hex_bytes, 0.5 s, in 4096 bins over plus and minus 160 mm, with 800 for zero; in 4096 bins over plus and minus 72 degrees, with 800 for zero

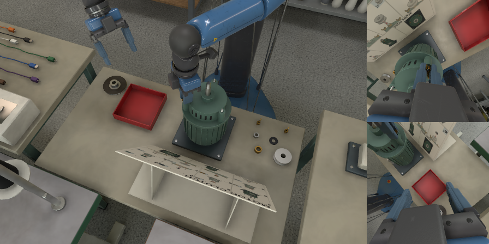R -209 612 600, 30 87 -40, -80 0 -59, 80. L -10 676 481, 0 100 0, -41 0 91, 12. Base. Camera 914, -2 86 50, 100 3 0

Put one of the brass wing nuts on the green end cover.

80080080080080080024D8008008007FF800ABCAEA800800800
